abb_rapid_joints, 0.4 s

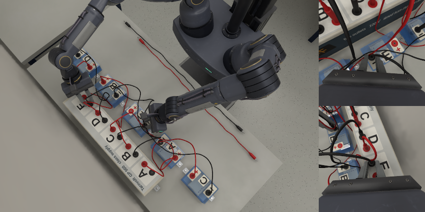R joints 17 64 35 45 -23 70 -72, 683 -171 129, 12 48 -87, 97 -26 0, 21. L joints -7 46 5 100 -44 13 11, 565 56 73, 41 -29 -86, -57 -82 0, 21. Torso joints 514. Base. Camera 690 268 1131, -20 -21 -96, -73 68 0
T_ROB_R: MoveAbsJ [17.4,64.1,35.2,45.1,-23.4,69.5,-71.6], vmax, fine, tool0;
T_ROB_R: g_MoveTo 21.4;
T_ROB_L: MoveAbsJ [-6.7,46.4,5.3,100.0,-44.1,13.3,11.5], vmax, fine, tool0;
T_ROB_L: g_MoveTo 21.5;
Set_torso [514.3];
Set_base [0.0,0.0,0.0];

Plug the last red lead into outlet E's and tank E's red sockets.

T_ROB_R: MoveAbsJ [16.3,61.0,35.5,44.4,-22.5,72.9,-70.4], vmax, fine, tool0;
T_ROB_L: MoveAbsJ [-5.3,41.6,7.1,103.6,-43.3,14.9,10.3], vmax, fine, tool0;
Set_base [-0.1,0.2,0.0];
